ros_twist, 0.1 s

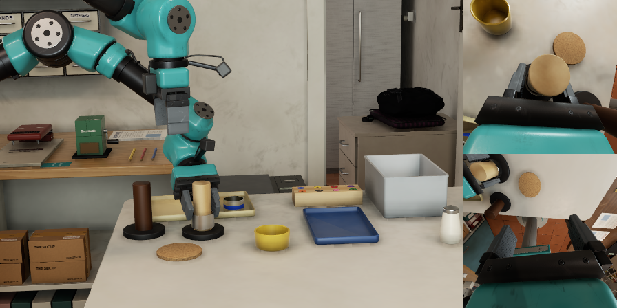R 617 -242 1069, 0 0 -100, 0 -100 0, 94. L 705 -103 855, -1 -80 -60, -100 0 1, 47. Camera 319 -1616 1315, 28 94 -21, 96 -29 -3

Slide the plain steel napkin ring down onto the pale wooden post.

right_twist: {linear: {x: 0.000, y: 0.001, z: 0.000}, angular: {x: 0.00, y: 0.00, z: 0.00}}
right_gripper: {position: 0.094}
left_twist: {linear: {x: 0.000, y: 0.001, z: 0.000}, angular: {x: 0.00, y: 0.00, z: 0.00}}
left_gripper: {position: 0.038}
